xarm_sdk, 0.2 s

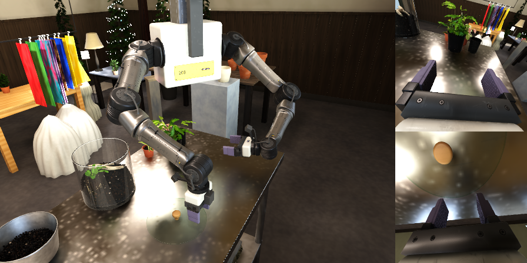R 619 -246 67, 0 0 -100, -58 81 0, 60. L 345 43 101, -75 -65 -9, -66 75 0, 94. Base. Camera 1207 -523 711, -80 38 -47, 44 90 -2
right.set_servo_cartesian([618.5, -246.5, 67.1, 179.9, -0.2, -144.4])
right.set_gripper_position(541)
left.set_servo_cartesian([344.7, 43.4, 100.7, 178.6, -84.6, -137.6])
left.set_gripper_position(850)
base.move(0.0, 0.0, 0.0)

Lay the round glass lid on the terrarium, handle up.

right.set_servo_cartesian([608.9, -257.5, 67.1, 179.8, -0.2, -144.4])
left.set_servo_cartesian([344.1, 43.0, 100.4, 178.7, -84.7, -137.7])
base.move(-0.1, 0.0, 0.0)
